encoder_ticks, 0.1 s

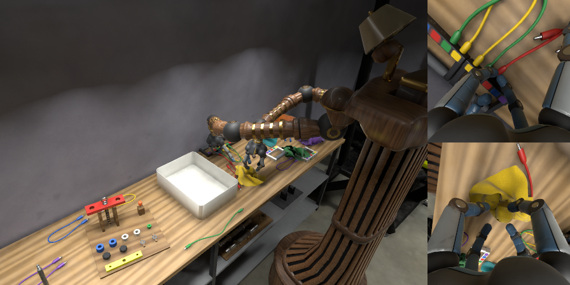R joints -6 79 -103 90 78 -78 106, 495 250 97, 1 0 -100, 99 -11 1, 60, tips 0 -40 179, 40 0 179, 0 39 179, -39 0 179. L joints 42 75 -106 66 95 -62 30, 802 290 26, 3 -24 -97, -99 -13 0, 163, tips 0 149 154, 12 -2 180, 0 -34 132, -8 -3 179. Torso joints 398. Base. Camera -479 1331 1170, 66 -52 -54, -59 -81 5
1979,2945,878,3076,2935,1165,3251,60,0,-40,179,40,0,179,0,39,179,-39,0,179,2524,2906,843,2802,3126,1342,2391,163,0,149,154,12,-2,180,0,-34,132,-8,-3,179,398,0,0,2048

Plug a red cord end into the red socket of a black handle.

1979,2946,878,3077,2935,1165,3251,60,0,-40,178,40,0,179,0,39,178,-40,0,179,2523,2905,843,2801,3125,1343,2391,164,0,149,154,17,-10,182,0,-34,132,-1,-9,174,398,0,0,2048
